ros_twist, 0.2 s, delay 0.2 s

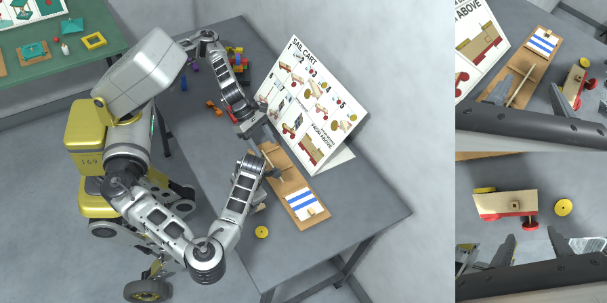R 378 -165 95, -6 3 -100, 53 -85 -5, 59. L 459 31 116, 50 -50 -71, -71 -71 0, 65. Base. Camera 290 -757 1186, 3 59 -81, 100 -5 0

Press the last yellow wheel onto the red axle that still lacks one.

right_twist: {linear: {x: 0.011, y: -0.006, z: 0.017}, angular: {x: 0.39, y: -0.56, z: 0.19}}
right_gripper: {position: 0.062}
left_twist: {linear: {x: 0.000, y: 0.000, z: 0.000}, angular: {x: 0.00, y: 0.00, z: 0.00}}
left_gripper: {position: 0.065}
cmd_vel: {linear: {x: 0.000, y: 0.000}, angular: {z: 0.00}}
